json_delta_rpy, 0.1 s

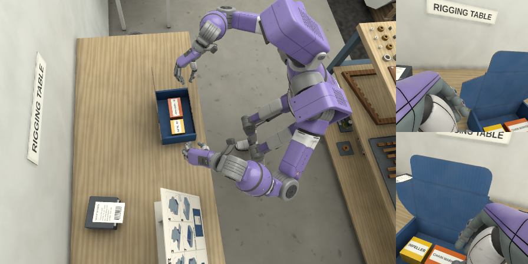R 508 -87 1053, 0 44 -90, 100 2 1, 18, tips 15 31 124, 21 64 125, 4 64 125, -13 65 121. L 526 220 1078, -3 -68 -74, -100 4 0, 21, tips 15 -29 124, 21 -65 126, 4 -65 125, -13 -65 121. Base. Camera 645 591 2108, -12 -38 -92, -98 17 6

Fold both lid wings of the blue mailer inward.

{"right": {"position": {"x": 8.3, "y": -25.1, "z": 6.2}, "rotation": {"roll": 4.1, "pitch": 0.3, "yaw": -0.1}, "grip": 0.22}, "left": {"position": {"x": 15.1, "y": -6.2, "z": 1.0}, "rotation": {"roll": -0.6, "pitch": 0.1, "yaw": 0.6}}}
